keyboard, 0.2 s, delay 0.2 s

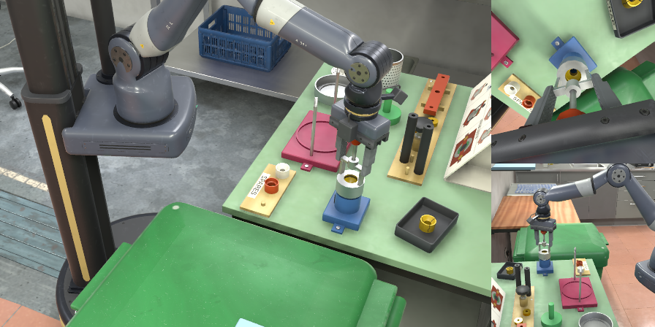R 218 775 965, -1 100 0, 67 1 -75, 56. Base. Camera 1768, 0 63 78, 100 0 0

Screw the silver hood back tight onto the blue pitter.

> e20 x11
